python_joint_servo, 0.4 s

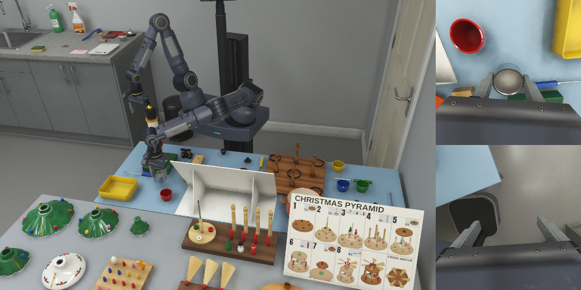R joints 11 1 -23 128 -24 43 -17, 271 -380 891, 0 0 -100, 0 -100 0, 110. L joints -5 76 38 55 -59 74 -130, 598 -17 809, 1 -1 -100, 7 -100 1, 55. Torso joints 476. Base. Camera 1569 946 1902, -69 -44 -58, -50 86 -6
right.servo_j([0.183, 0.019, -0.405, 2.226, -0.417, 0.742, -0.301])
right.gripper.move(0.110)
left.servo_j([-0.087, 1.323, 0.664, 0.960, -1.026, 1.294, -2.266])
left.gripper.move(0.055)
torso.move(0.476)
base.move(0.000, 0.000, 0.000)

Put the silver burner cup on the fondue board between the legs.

left.servo_j([0.121, 1.008, 0.694, 1.363, -0.960, 1.256, -1.999])
left.gripper.move(0.045)
